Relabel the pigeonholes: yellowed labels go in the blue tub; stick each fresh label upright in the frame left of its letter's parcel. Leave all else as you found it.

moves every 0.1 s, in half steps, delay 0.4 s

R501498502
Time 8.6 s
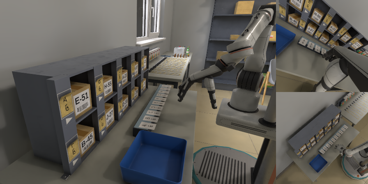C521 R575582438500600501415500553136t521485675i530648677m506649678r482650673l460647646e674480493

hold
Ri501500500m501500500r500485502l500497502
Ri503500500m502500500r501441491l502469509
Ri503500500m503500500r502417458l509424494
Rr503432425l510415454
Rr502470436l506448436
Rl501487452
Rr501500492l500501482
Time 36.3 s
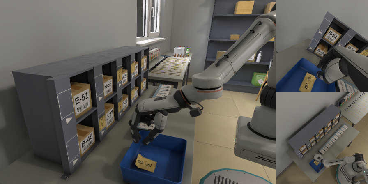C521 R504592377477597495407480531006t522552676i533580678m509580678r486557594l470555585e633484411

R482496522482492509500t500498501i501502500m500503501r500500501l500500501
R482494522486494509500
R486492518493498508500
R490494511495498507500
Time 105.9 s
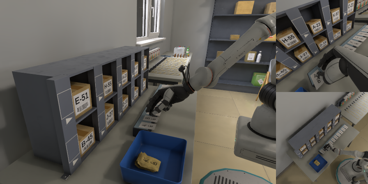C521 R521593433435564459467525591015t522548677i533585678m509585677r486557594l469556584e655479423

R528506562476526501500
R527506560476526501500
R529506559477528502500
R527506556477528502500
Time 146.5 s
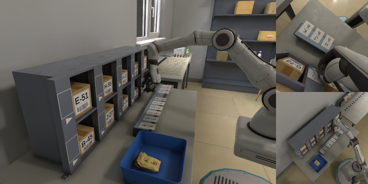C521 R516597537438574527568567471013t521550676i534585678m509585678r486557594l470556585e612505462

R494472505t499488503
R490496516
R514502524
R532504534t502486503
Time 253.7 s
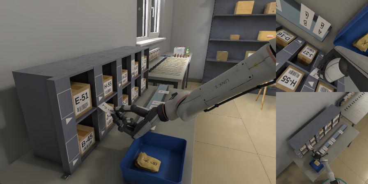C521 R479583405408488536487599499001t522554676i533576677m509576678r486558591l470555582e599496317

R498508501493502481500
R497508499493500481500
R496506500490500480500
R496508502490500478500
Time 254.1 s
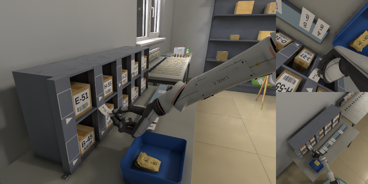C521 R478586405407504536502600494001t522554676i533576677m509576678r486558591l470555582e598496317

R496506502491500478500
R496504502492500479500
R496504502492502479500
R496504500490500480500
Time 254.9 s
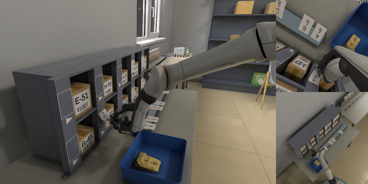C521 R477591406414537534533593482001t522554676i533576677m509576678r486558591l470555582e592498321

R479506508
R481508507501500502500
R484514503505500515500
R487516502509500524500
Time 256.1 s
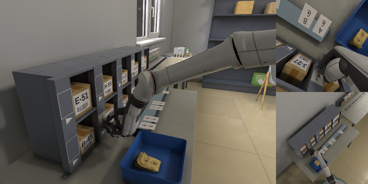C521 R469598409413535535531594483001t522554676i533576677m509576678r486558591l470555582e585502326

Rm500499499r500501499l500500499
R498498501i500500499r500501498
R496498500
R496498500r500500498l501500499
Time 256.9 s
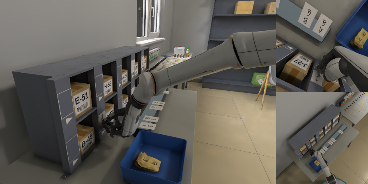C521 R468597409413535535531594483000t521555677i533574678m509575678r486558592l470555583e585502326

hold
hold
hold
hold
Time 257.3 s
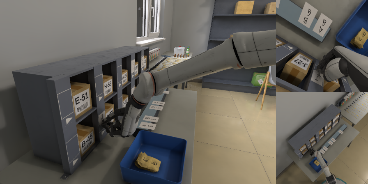C521 R468597409413534535530594484000t521555677i533574678m509575678r486557591l470555583e585502326

R498498501
R496498502
R492498502
R490498503
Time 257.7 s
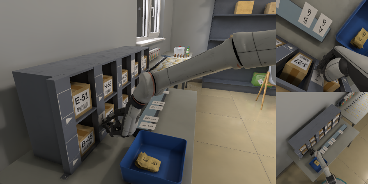C521 R468597409413534535530594483000t521555677i533574678m509575678r486557591l470555583e585502326

hold
hold
Rm500499500
R490502503t500499500i500499500m500499500
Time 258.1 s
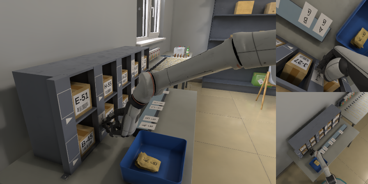C521 R468597409413534535530594483000t521556676i534575678m509576678r486557591l470555583e584502326

R490504503i500501500m500501500
R490504503t500497500i500502500m500502500
R492506502i500503500m500503500
R494508501t500494501i500503500m500503500
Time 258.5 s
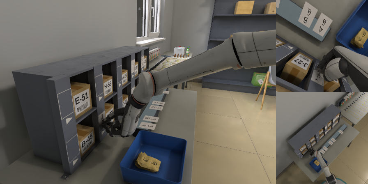C521 R468597409413534535530594483000t521557676i534575678m509576678r486557591l470555583e584503326

R496508500t500487501i501512500m500508499r500500501l500500501
R497508499t499478501i499515499m500513499r500500502
R502510499t499474502i500519499m500512500l500500502
R504510498t499471504i499517500
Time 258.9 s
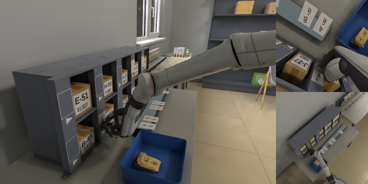C521 R468598409413534535530594484000t522557675i534578678m509579678r486557591l470555583e584503326

R500504500t499476503i500507500
R498500501t499479503i500497501
R496500502500498500500i501494501
hold
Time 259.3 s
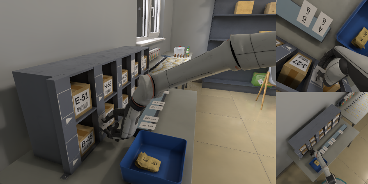C521 R468600408413534535530594483030t522543674i533598677m509593678r486557593l470555584e584503326

Rt498487503
Ri500499500
Rt498488503
R491494504t498488502
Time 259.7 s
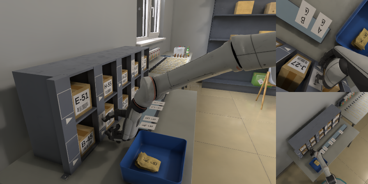C521 R469601408413534535530594483037t522536675i534594678m509593678r486557593l470555585e584503326

R495492503497500495500t498489502
R506488495494498483500
R510486493491498478500t498490502
R492490497492500479500t498494501
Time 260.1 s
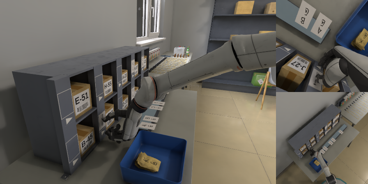C521 R469601408413534535530594483035t522536677i534593678m509593678r486557593l470555585e585502326

R486506507493500481500t499499500
R504524518490500474500t499499500
R514534524488500470500t500499500
R495522522493500481500t501501500
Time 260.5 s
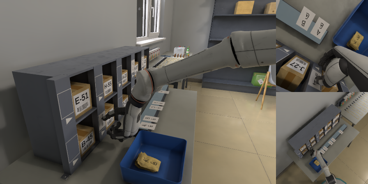C521 R471599407418546532541589479041t521531678i534593678m509593678r486557593l470555585e583503327

R481502502t501502499
R491498473t501499500
R498500463499500498500
R490498483
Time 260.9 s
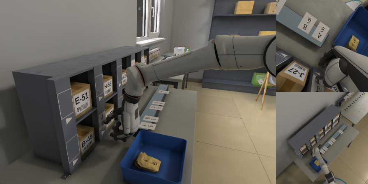C521 R472605411426561529555579474035t520537677i534593678m509593678r486557593l470555585e576509333

R484498499t500503500
R496500478t500502500
R501500464
R490498483
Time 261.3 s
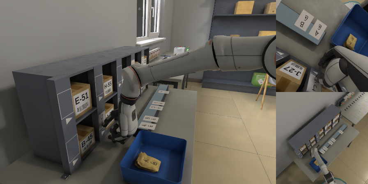C521 R470604406427561530555579474034t521538677i534593678m509593678r486557593l470555585e576509331

R487488506
R505466502
R516454497
R499470503
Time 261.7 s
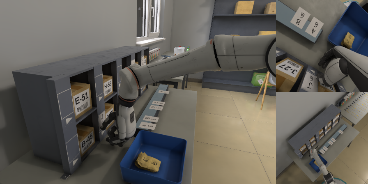C521 R469604402427561530555579474032t521540677i534593678m509593678r486557593l470555585e575508329

R490498511
R512506516
R535500523
R533496535
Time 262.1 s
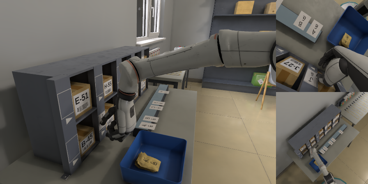C521 R469598402427561529555579474032t521540677i534593678m509593678r486557593l470555585e577507328

R512498539
R488500526
R484490508
R504464494
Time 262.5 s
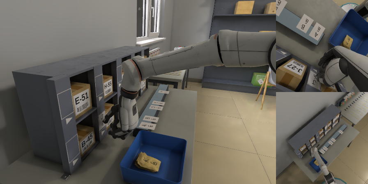C521 R473598407427561529555579474032t521540677i534593678m509593678r486557593l470555585e578507330

R514452493
R498472501
R484500499
R494506474
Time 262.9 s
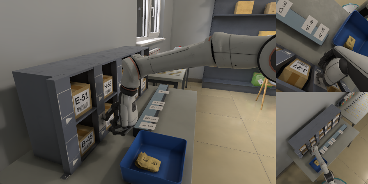C521 R472595410427562529556579474031t521541677i534593678m509593678r486557593l470555585e577508332

R504498462
R491496482
R483500497
R496502478
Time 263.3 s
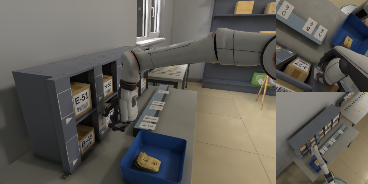C521 R471593408427562529556579474031t522541677i534593678m509593678r486557593l470555585e577508330

R504498462
R490496483
R487498506
R512498501
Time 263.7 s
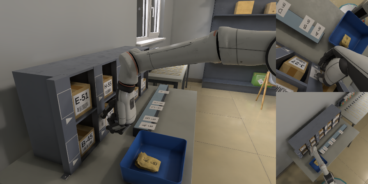C521 R470593404427561529556579474031t522541677i534593678m509593678r486557593l470555585e577507328

R533488491t500502500i500495500m500495500
R541480489t500504500
R547480497500498500500t500505500i500494500m500495500
R559488512501496502500t500504500i500496500m500496500
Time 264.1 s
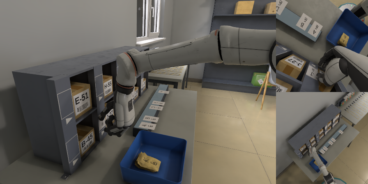C521 R469592402427562529556579474031t521541677i534593678m509593678r486557593l470555585e578506327

R573498527501494502500t501500500i500499500m500499500
R586506541502490504500t500501500i500499500m500499500r500500499l500500499
R593508546503488505500t500499500r499500500l501500500
R597510549505486506500t500501500i500498500m500499500l500500499
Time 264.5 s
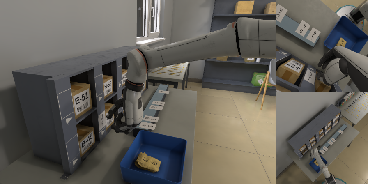C521 R480589402426560529555580475020t521546677i534586678m509587678r486557593l470555585e586501324

R599508550504486505500r500500499
R596508547503488505500m500499500l500500499
R594510548503488505500t500502500i500501500r500500501l501500501
R597510549504488505500i500501500
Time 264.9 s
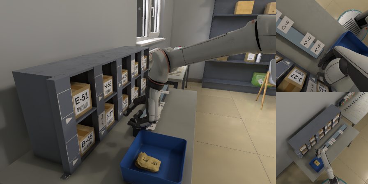C521 R499591412420556523553583482019t522546677i534585678m509586678r486557593l470555584e596498323

R593510546504488505500
R583508542504490505500
R567508534504492503500
R547504524503494501500
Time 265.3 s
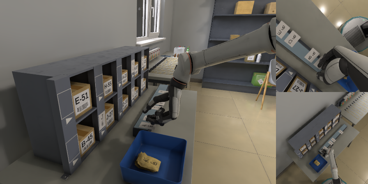C521 R519593423416552515550586489016t522548677i534585678m509585678r486557593l470555585e602497326

R531502514
R514500506500500500500
R504500500500500500500
hold
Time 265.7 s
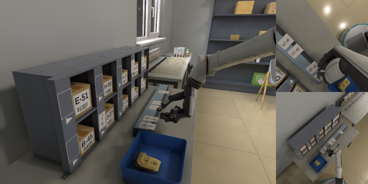C521 R534594430413548510548587494016t522548677i534585678m509585678r486557594l470555585e606498330

R499498498
hold
hold
R500516500
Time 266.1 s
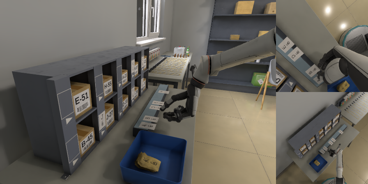C521 R536595431413548509548588494016t522548677i534585678m509585678r486557594l470555585e606498330

R496534500
R492544502
R488542503503500501500
R485534505
R480520505t499502500i500497500m500497500
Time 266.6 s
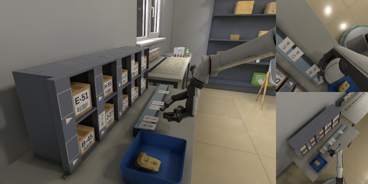C521 R535597432413549509548587494016t522548677i534585678m509585678r486557594l470555585e606499332

R477510507t500504500i500494500m500495500
R478504506t500505500m500495500
R488500503t500504500i500494500m500494500
R497498499500500500500t500504500i500494500m500494500
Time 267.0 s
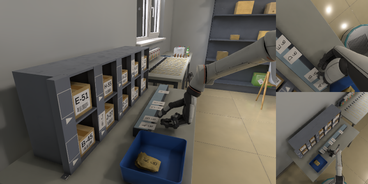C521 R532606433413548510548588495016t522548677i534585678m509585678r486557594l470555585e603501336

Rt500504500i500494500m500494500
R502496499t500502500
R502496499t500500499i499499499m500500499r500500499l500500499
R500494500r500500498
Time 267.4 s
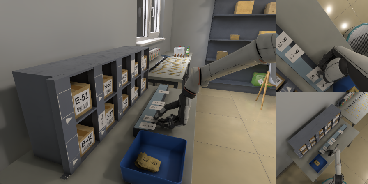C521 R528607434413548510548588495003t522553677i534578679m509578678r486557594l470555585e602502337

R500492500l500500498
R497488499t500501500m499500500
R496482500r500500499
R496476500m500499500
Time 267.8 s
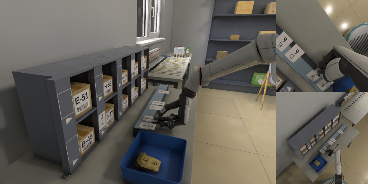C521 R528606434413548510548588495000t522554677i534574678m509575678r486557593l470555584e602502337

R496470500
R496466500
R494458496
R488448488
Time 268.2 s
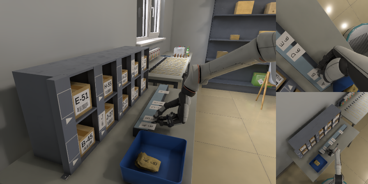C521 R527604434413548510548588495000t522554676i533575678m509575678r486557592l470555583e602501336

R471446463502500508500
R457450439503500516500
R446454424504500522500
R442460417505500524500
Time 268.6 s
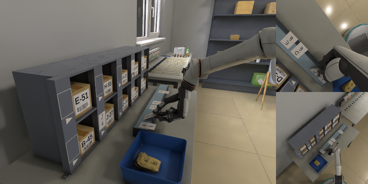C521 R526595434413548510548588495000t522555676i533575678m509575678r486557591l470555583e603500333

R439470414505500524500
R439476414504500522500
R438480412504500522500
R437482411505498524500
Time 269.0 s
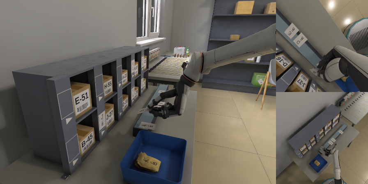C521 R515584420408537511537593497000t522555676i533574678m509575678r486557591l470555583e606495320

R437484411505498524500
R436488413505500524500
R436492413504500522500
R440496418503498521500
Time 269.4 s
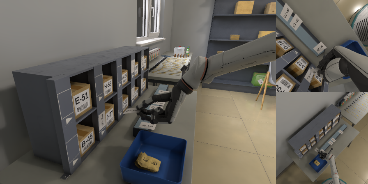C521 R502578401403520513520598500000t522555676i533574678m509575678r486557591l470555583e610492308

R445498422503498521500
R452502432504500518500
R458506440503498516500
R461510443502498514500
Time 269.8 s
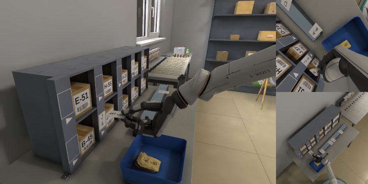C521 R487575382401502514503600504000t522555676i533574678m509575678r486557591l470555583e614492302

R464510448502498513500
R467512454501500511500
R475512466502500508500
R482508476503498505500
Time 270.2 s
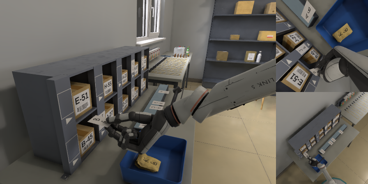C521 R477575367402488514489599506000t522555676i533574678m509575678r486557591l470555583e613492301

R491504486502498504500
R497502495
hold
hold
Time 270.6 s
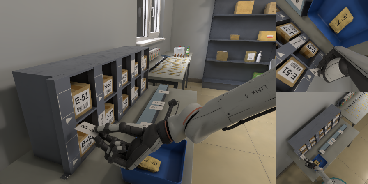C521 R470576358403481514482598507000t522555676i533574678m509575678r486557591l470555583e609492303

hold
R488506508506504504500
R474514515512508506500
R476518514506506499500
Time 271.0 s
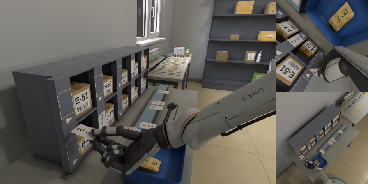C521 R470577357403480514481598508000t522555676i533574678m509575678r486557591l470555583e608492303

R486514509498504492500
R493510503492502484500
R494512501491500478500
R496508502492500479500
